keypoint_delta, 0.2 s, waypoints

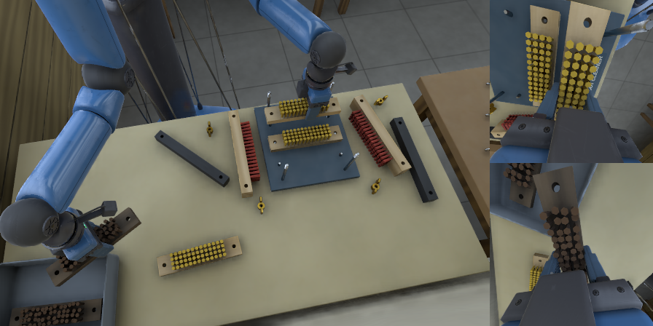R -343 670 90, 1 100 1, -65 0 76, 47. L 174 705 466, 0 100 0, -16 0 99, 47. Base. Camera 789, -1 92 39, 100 1 0

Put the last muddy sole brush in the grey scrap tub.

R450506462480501497517501500 L500500500501499492498499509 B500500500
